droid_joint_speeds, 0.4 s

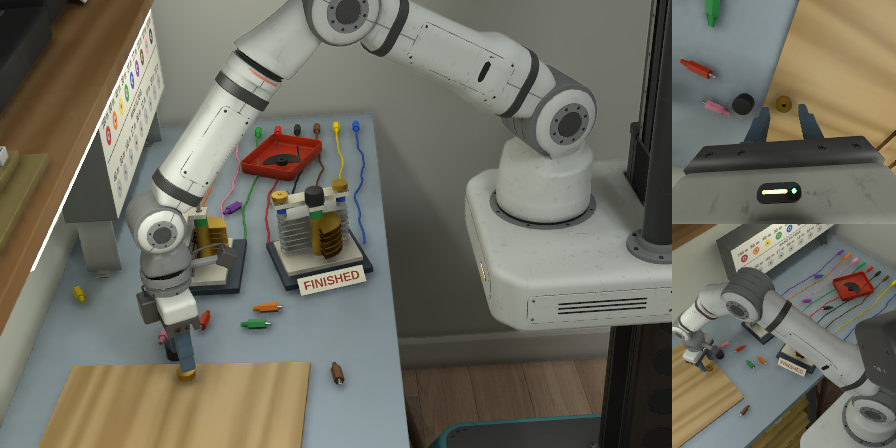R joints -21 50 89 0 42 -2, 623 211 54, -1 0 -100, -38 92 0, 41. Torso joints 490. Base. Camera 374 1312 924, 1 -85 -52, -100 3 -6

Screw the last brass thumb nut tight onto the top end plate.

[0.00, 0.06, -0.02, 0.00, -0.03, -0.01, 0.63, 0.000, 0.000, 0.000, 0.000]
